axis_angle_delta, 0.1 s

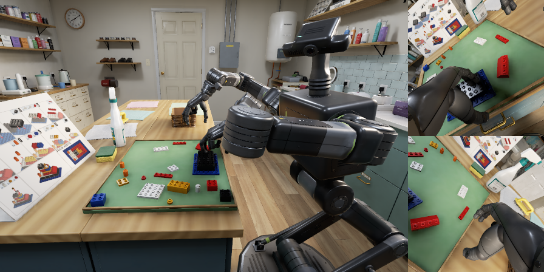R 443 -285 116, -4 -1 -100, 99 10 -4, 70, tips 15 4 124, 24 89 125, 6 90 125, -10 40 66, -21 39 60. L 380 -83 51, 0 -9 -100, -99 12 -1, 69, tips 15 -4 124, 24 -88 125, 7 -88 123, -10 -40 66, -21 -39 60. Base. Camera 513 646 392, -11 -93 -35, -99 11 1

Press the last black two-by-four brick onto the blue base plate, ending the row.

right position: 0.0 -0.1 0.0; rotation: 0.48 0.88 -0.02 0.1; gripper: 7.0; thumb: 0.0 0.0 0.0; index: 0.0 0.0 0.0; middle: 0.0 0.0 0.0; ring: 0.0 0.0 -0.1; little: 0.0 0.0 0.0
left position: -0.3 -0.5 -1.4; rotation: 0.99 0.12 0.00 9.8; gripper: 7.2; thumb: 0.0 0.0 0.0; index: -0.1 -0.3 0.1; middle: 0.0 -0.3 0.4; ring: 0.0 0.0 0.0; little: 0.0 0.0 0.0
base: 0.0 0.0 0.0
